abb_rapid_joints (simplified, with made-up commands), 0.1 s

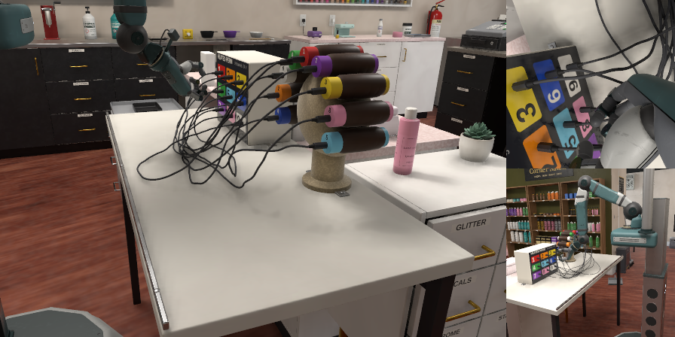R joints -15 52 129 -52 161, 569 130 171, 90 44 -7, 5 -25 -97, 12, tips 17 28 106, 18 66 108, 6 44 74. Torso joints 787. Camera 254 -1036 370, 34 87 -36, 93 -36 2
MoveAbsJ [-14.6,52.3,128.8,-51.5,161.1], v10, fine, tool0;
g_MoveTo 11.6;
Set_thumb [17.3,28.2,106.2];
Set_index [17.6,66.0,107.5];
Set_middle [6.1,43.6,74.3];
Set_torso [786.6];

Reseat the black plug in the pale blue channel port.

MoveAbsJ [-14.4,55.6,125.8,-51.6,161.1], v150, fine, tool0;
g_MoveTo 11.4;
Set_thumb [17.3,28.1,106.2];
Set_index [17.4,65.5,107.7];
Set_middle [6.1,43.7,74.6];
